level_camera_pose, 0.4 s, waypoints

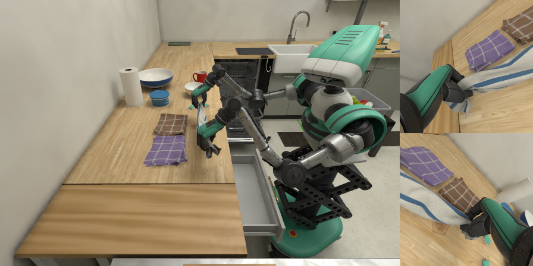R -8 553 1038, 1 100 0, -99 1 -13, 1, tips 16 36 125, 18 52 125, 6 51 127, -13 47 122, -27 49 109. L 22 550 697, 1 100 0, 99 -1 14, 0, tips 16 -37 126, 22 -52 126, 4 -52 126, -13 -47 121, -28 -49 109. Base. Camera 1557, -1 57 82, 100 1 0
R498638510501600500401501487001t500500500i500500500m500500500r500500500l500500500 L505638424501600500599499514000t500500500i500500500m500500500r500500500l500500500 B500500500

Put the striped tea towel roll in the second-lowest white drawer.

R537636518499600500400499497000t503529487i501485494m499489494 L538636432498600501600502503000t502469486i497517493m500510495
